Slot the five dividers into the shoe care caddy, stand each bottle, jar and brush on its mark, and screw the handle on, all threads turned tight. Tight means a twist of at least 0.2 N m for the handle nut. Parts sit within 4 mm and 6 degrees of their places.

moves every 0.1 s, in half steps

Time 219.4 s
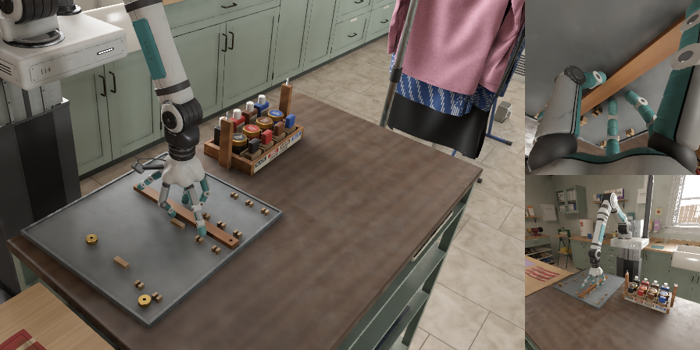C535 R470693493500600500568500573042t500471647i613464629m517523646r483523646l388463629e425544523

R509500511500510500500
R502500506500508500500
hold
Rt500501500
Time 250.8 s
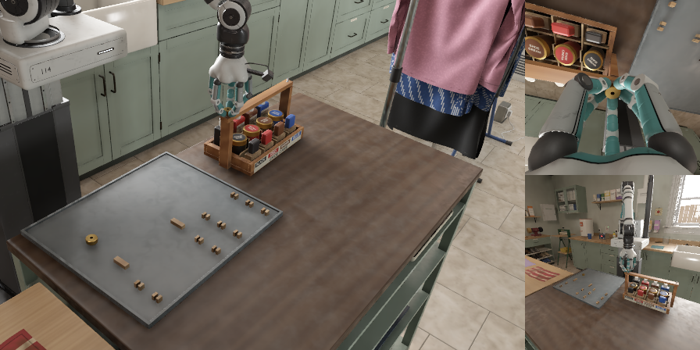C535 R492654547500600501402500482020t500482646i516495646m511515647r489515647l484494647e416524557

R497498499499526498500t500499500i501500500m500501500r500500499l499500500
R497498499500508500500r500500499
Rt500499499m500500499r500500499
Ri501500500m500501500r499500500l500500499
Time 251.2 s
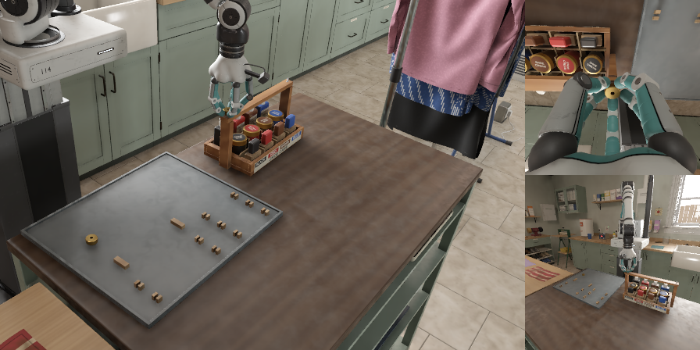C535 R492653547500600500400500494024t500480646i518494647m512517647r488517647l482494648e415523557

Rt500496500i504499500m502503500r498502500l497499500
R497498499500498500500t500495500i505498500m503504499r496504499l494498499
R497498499500468500500t500497500i504499500m502502499r497503499
R496498500500426500500t500499500m501501500r499502499l497499499
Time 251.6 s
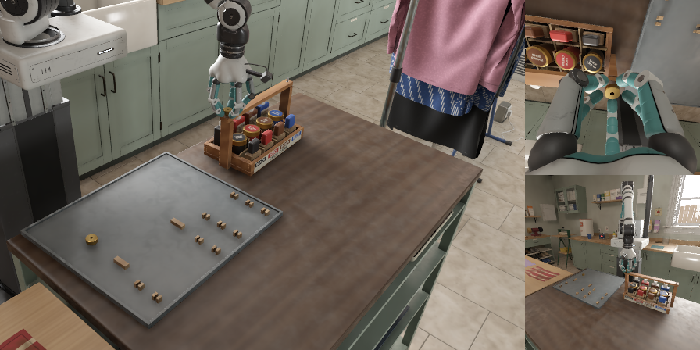C535 R492653547500600500403500477032t500476646i522493647m514520646r485520646l477492647e415523557

R496498500500402500500
R497498499500396500500l501500500
R498498501500394500500
R498498501502394499500
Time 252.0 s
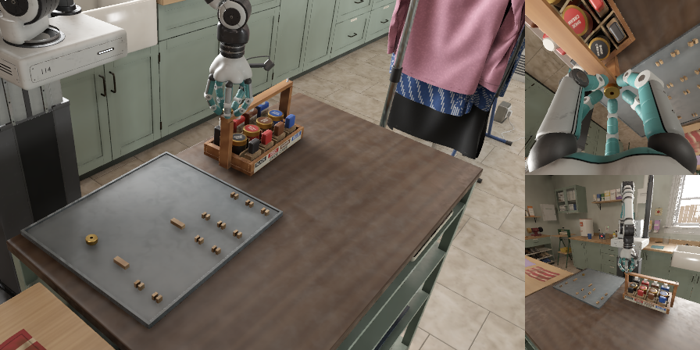C535 R492653547499600500448500414033t500476646i523493647m514520647r486520646l477492647e416524557

R496498500502396499500
R495498498500396500500
R497498499500394500500
R498498501500394500500
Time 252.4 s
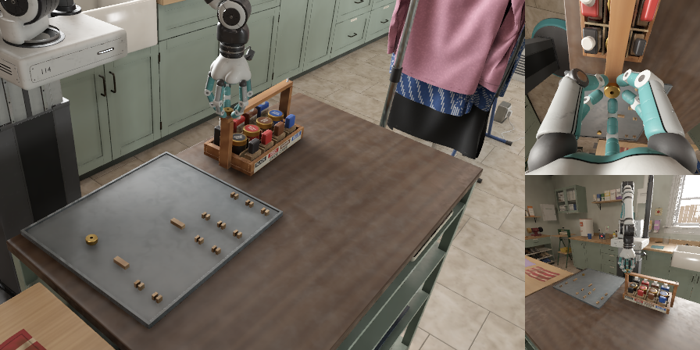C535 R492653547499600500525500403033t500476646i523493647m514520647r486520646l477492647e415524557

R497498499500396500500
R497498499500396500500
R497498499500396500500
R497498499500394500500
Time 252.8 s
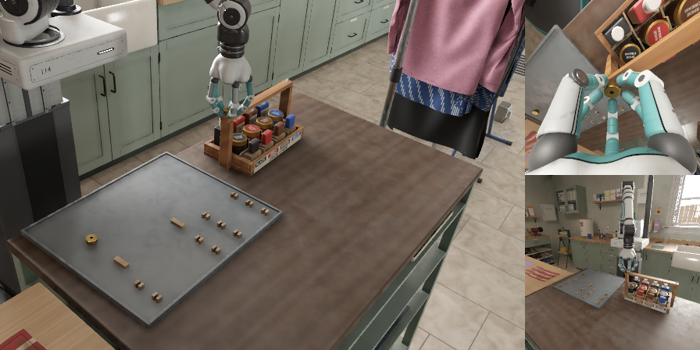C535 R492654547500600499586500450033t500476646i523493647m514520647r486520646l477492647e415523557

R496498500500394500500
R496498500500396500500
R498498501500396500500
R498498501500396500500
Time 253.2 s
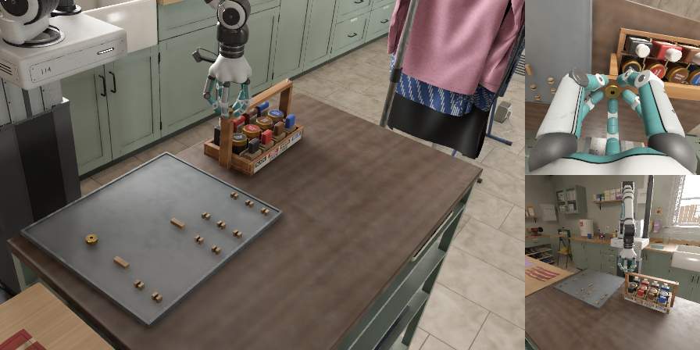C535 R492654547500600499596500526033t500476646i523493647m514520647r486520646l477492647e415523557

R497498499500394500500
R496498500500394500500
R496498500500396500500
R497498499500396500500
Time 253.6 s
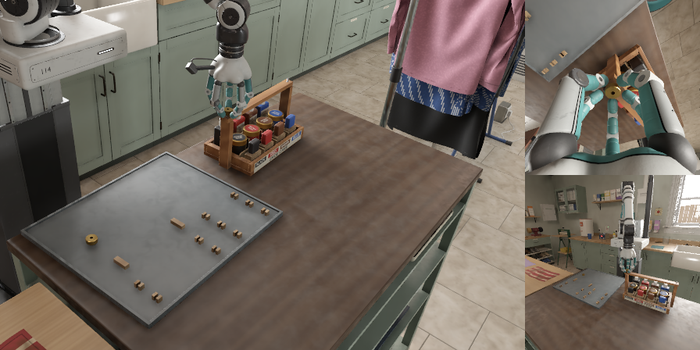C535 R492654547500600500549500587033t500476646i523493647m514520647r486520646l477492647e415523557

R497498499500396500500
R497498499500394500500
R496498500500394500500
R496498500500396500500
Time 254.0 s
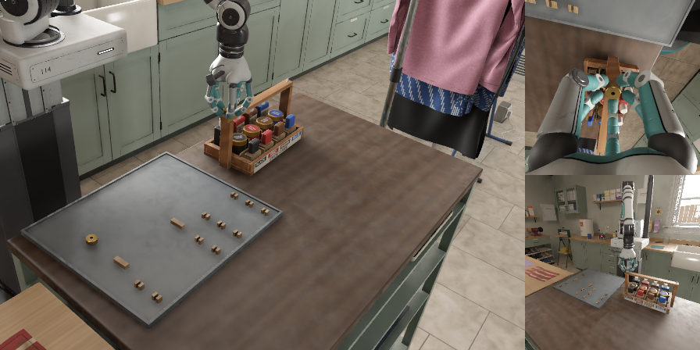C535 R491654547500600500472500596033t500476646i523493647m514520647r486520646l477492647e415523557

R497498499500396500500
R498498501500394500500t500503500i497501500m498497500r501498500l503501500
R498498501500394500500t500504500i495501500m497496500r502497500l504502500
R497496499500414500500t500504500m497496500l505502500
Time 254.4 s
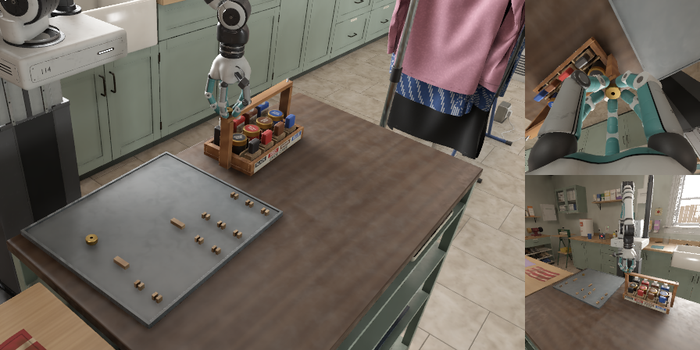C535 R492654547500600500412500548027t500479646i520494647m512517647r487518646l480493647e415524557

Rt500504500i495502500m497495500r502497500l505502500
R496498500499512498500t500504501i495502500m497495500r502497501l505502500
R496498500499562498500t500504500i499500499m499499499r502496500l500500499
R497498499502592499500t500501499i497501498m497497498r501499499l503501498
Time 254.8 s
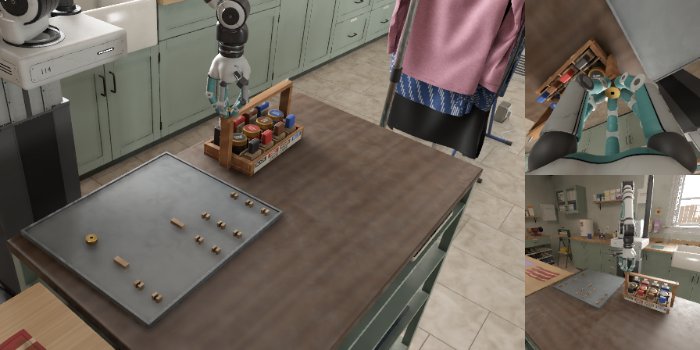C535 R492653547500600500424500565022t500482647i518494647m512515648r488516647l481494647e415523557

R497500499502602499500t500505497i491503495m493493495r504495496l510502495
R498498501500604500500t500509495i486505493m490488492r507490493l515504493
R498498501500604500500t500511494i483506491m488486490r508487492l517505491
R498498501500602500500
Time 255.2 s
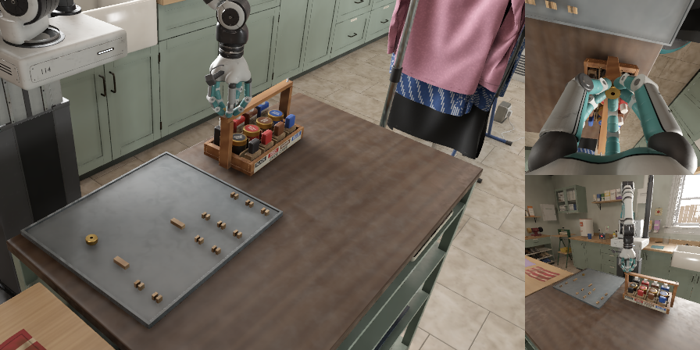C535 R491654547500600500492500600020t500483646i517495647m512514647r490515646l483494647e415523557

R498496501500602500500m487487491
R498496501500604500500
R500496500500604500500m487488491
R500496500499604498500
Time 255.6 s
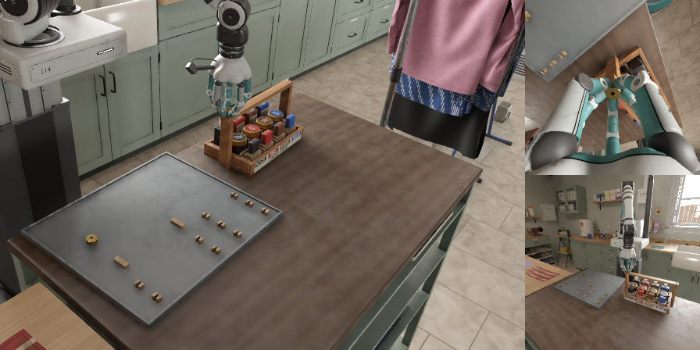C535 R491654547499600500564500577019t500483646i516495647m512514647r489515646l483494647e415523557

R500496500499604498500
R499496498500602500500
R499496498500602500500
R499496498499604498500
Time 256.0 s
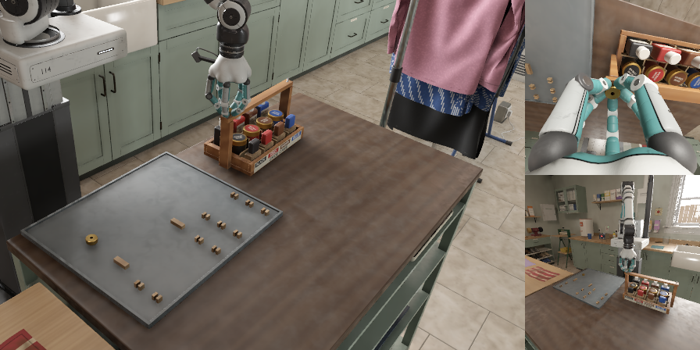C535 R491654547499600500600501509019t500483646i516495647m512514647r489515646l483494647e416524557

R499496498499604498500
R499496498499604498500
R499496498500602500500
R499496498500602500500
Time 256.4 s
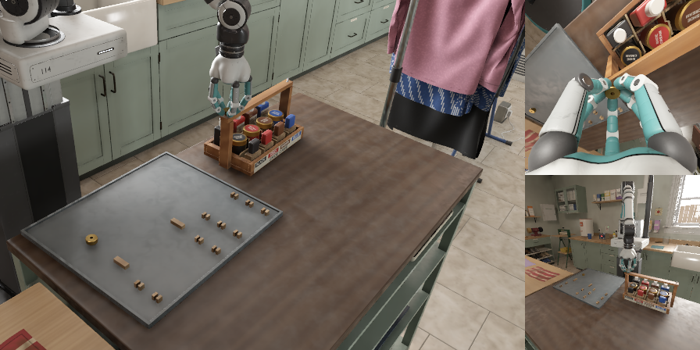C535 R491654547499600500577501437019t500483646i516495647m511514647r489515646l483494647e416524557

R498496496499604498500
R498496496499604498500
R498496496500604500500i484504491m486488490l515507491
R498496496500604500500
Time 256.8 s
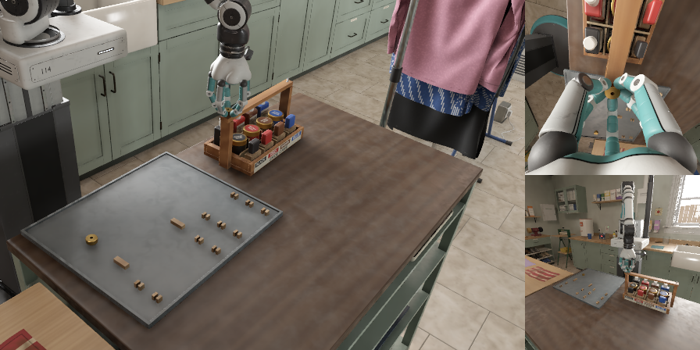C535 R492654547499600500510500400019t500483646i516494647m511514647r489515646l483494647e416524557

R497496497499602498500
R497496497499602498500
R497496497500604500500
R497496497500604500500
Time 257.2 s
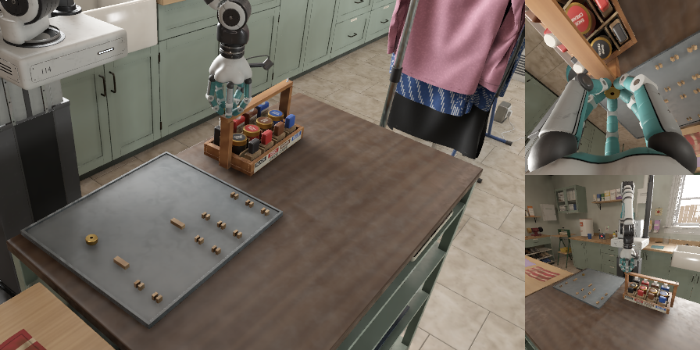C535 R492654547500600501437500422019t500483646i516494647m511514647r489515646l483494647e416524557

R497496497500604500500
R495496498500602500500
R496496500500598500500t500508495i488504493m489491492r507491494l512506493
R496496500500570500500t500503499i495501498m496496498r503497498l505502498
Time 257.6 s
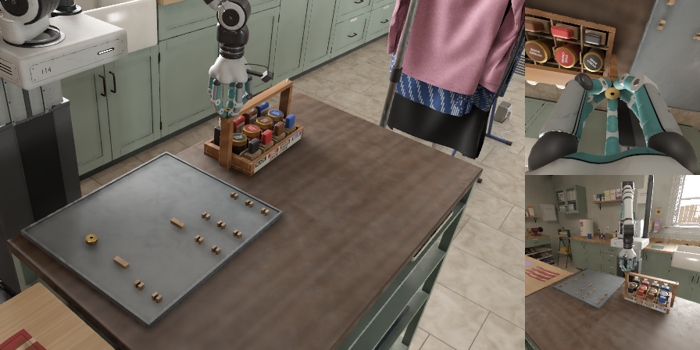C535 R492654547500600501401500485020t500483646i516495647m511514647r489515646l482494647e415523557

R496496500500534500500t500499500i500499500m500501500r499500500l500499500
R496496500500512500500i501500500
Rm500501500r499500500l500500499
Rt500500499i501500499r500501499l499500499
Rt500498499i502499499m501502499r499502499l498500499
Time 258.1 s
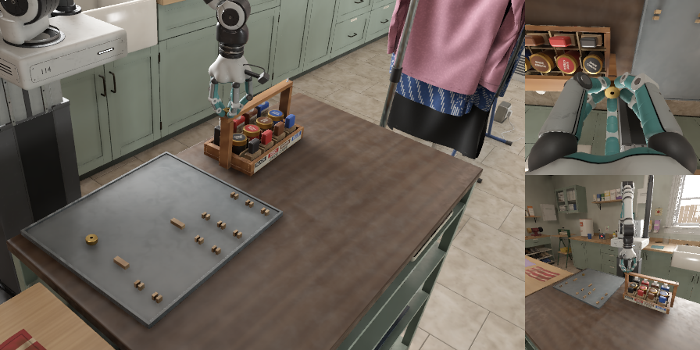C535 R491654547500600501400500494023t500481647i518494647m512515648r488516646l481493647e415523557

Rt500495499i505498499m503505499r497504500l495499499
R497498499500476500500t500495500l497499500
R497498499500434500500t500497501i503499501m501503500r499502501
R497498499500406500500i501500501l500500501
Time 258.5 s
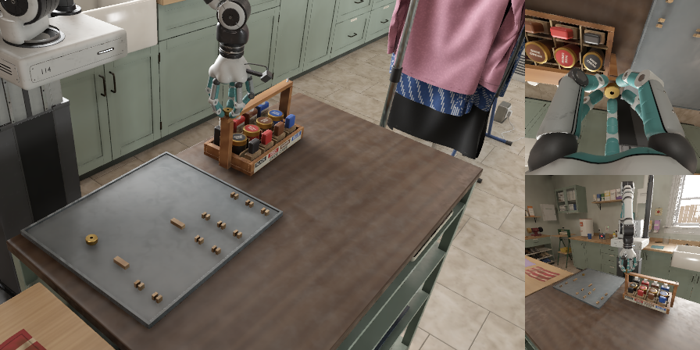C535 R491654547500600501404500471033t500476646i522492646m515519646r485520646l477492646e415523557

R498498501499396498500
R498498501499394498500l500501500
R497498499500394500500
R497498499500396500500
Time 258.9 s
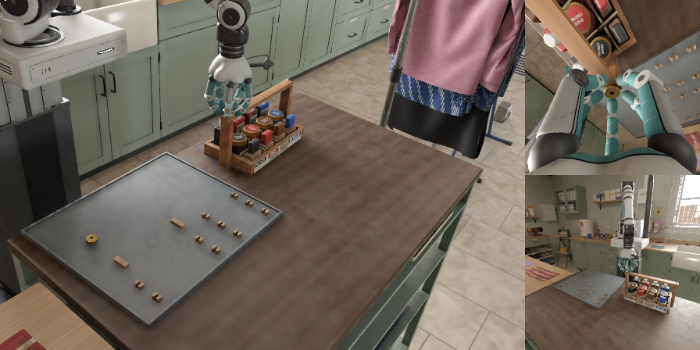C535 R492654547500600500453500412033t500476647i523492647m514520647r486520647l477493647e415523557

R497498499500396500500
R496498500500396500500
R496498500500394500500
R497498499500394500500
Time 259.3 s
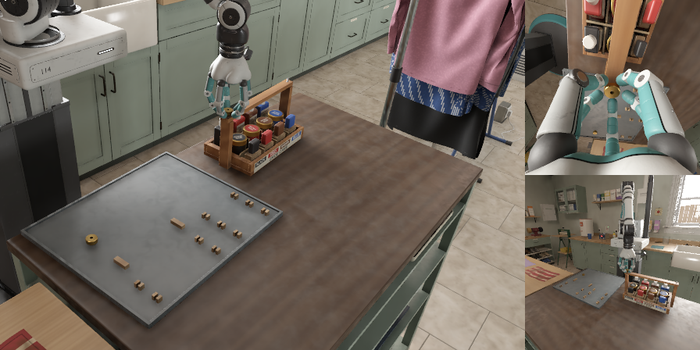C535 R491654547500600500530500405033t500476647i523492647m514520647r486520647l477493647e415523557

R497498499500396500500
R497498499500396500500
R498496501500396500500
R496496502500394500500
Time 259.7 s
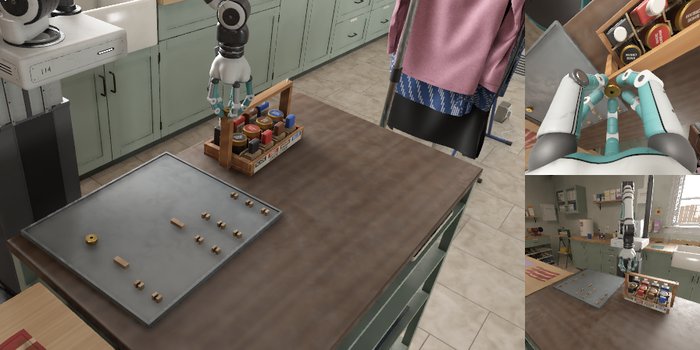C535 R492654547500600500589500455033t500476647i523492647m514520647r486520647l477493647e415523557

R496498500500394500500
R497498499500396500500
R497498499500396500500
R497498499500394500500
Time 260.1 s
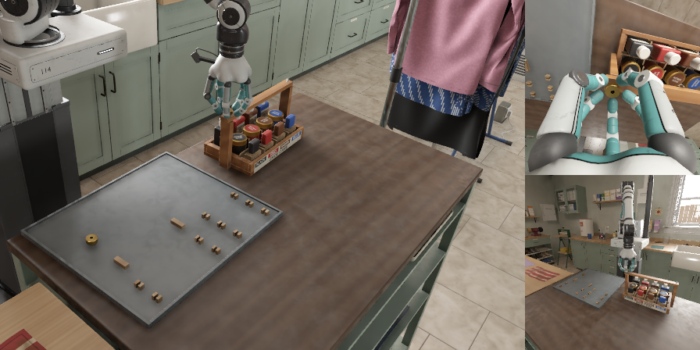C535 R492653547500600500595500532033t500476647i523492647m514520647r486520647l477493647e415523557

R497498499500394500500
R496498500500396500500
R496498500500396500500
R497498499500396500500
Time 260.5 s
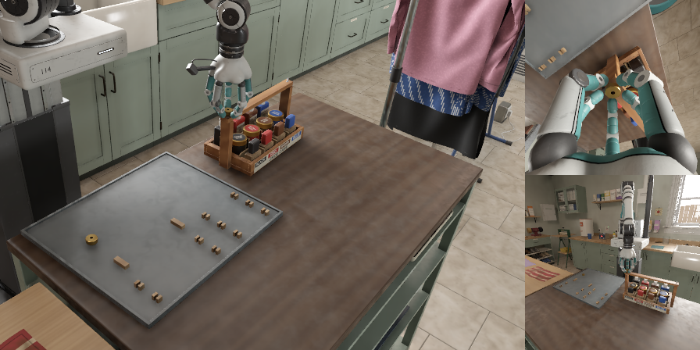C535 R491653547500600500543500590033t500476647i523492647m514520647r486520647l477493647e415523557

R498498501500394500500
R498498501500394500500
R497498499499396498500
R496498500499396498500
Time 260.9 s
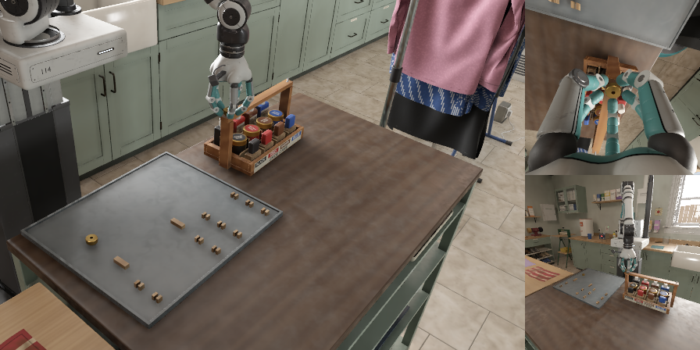C535 R492654547500600500466500594033t500476647i523492647m514520647r486520647l477493647e415523557

R496498500500394500500t500503500i497501500m499498500r501498500l503501500
R497498499500394500500t500505500i495502500m497496500r503496500l505501500
R497498499500408500500t500505500i495502500m497496500l505501500
R497498499500450500500t500505500i494502500m497496500r503496500l505502500
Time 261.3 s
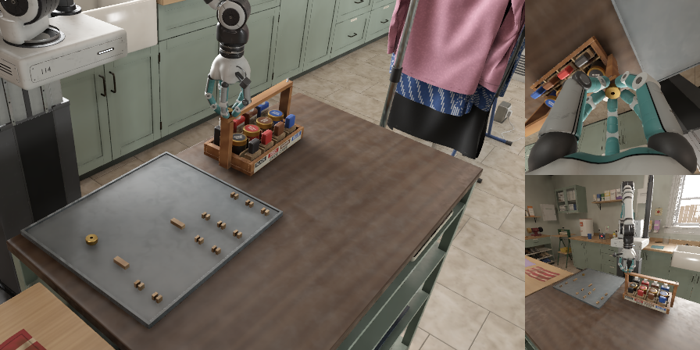C535 R492654547500600500410500545025t500480647i519494647m512517647r488517647l481494647e415523557

R496500500500500500500t500505500i494502500m497496500r501500500l506502500
R496500500500552500500t500505500i499501500m500499500l501500500
R496500500500588500500t500503498i494503496m497495497r504495497l506502496
R496500500500604500500t500507495i488505492m493491493r507489493l512503492
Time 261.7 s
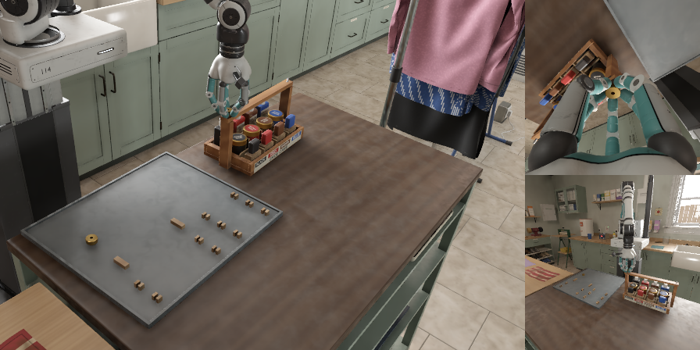C535 R492654547500600500427500569022t500483648i517494648m512516647r488517647l482495647e415523557

R496500502500604500500t500510493i483507489m489487490r510485491l517504490
R498498501499604498500i484507490m490488491
R498496501499604498500i485507491r509488492
R498496501500602500500
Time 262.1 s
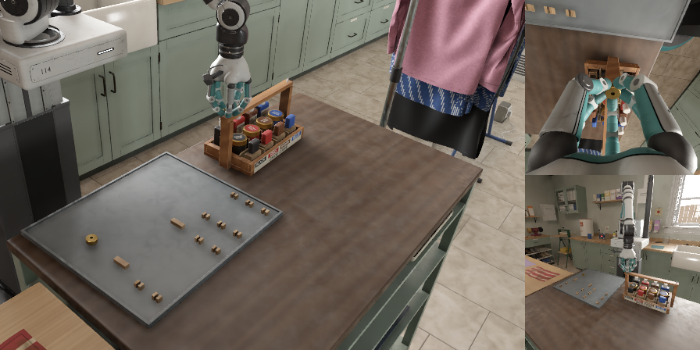C535 R491654547500600500498500600020t500483646i516494647m511514646r489515646l483495646e415523557

R498496501500602500500i485508491m490489492
R498496501500604500500
R500496500499604498500
R499496498499604498500
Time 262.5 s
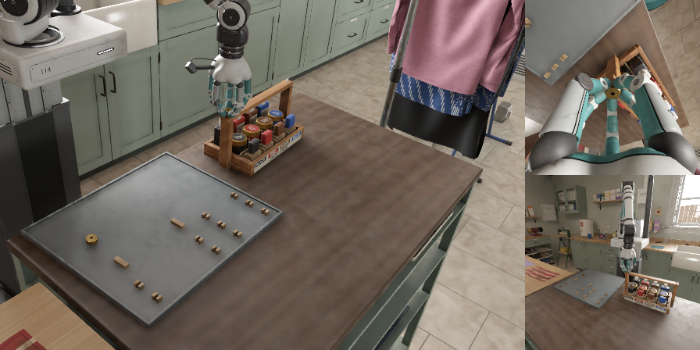C535 R491654547500600499569501573020t500483646i516494647m511514646r489515646l483495646e416524557

R499496498502604499500
R499496498502602499500
R499496498499602498500r509489493l516503492
R499496498499604498500
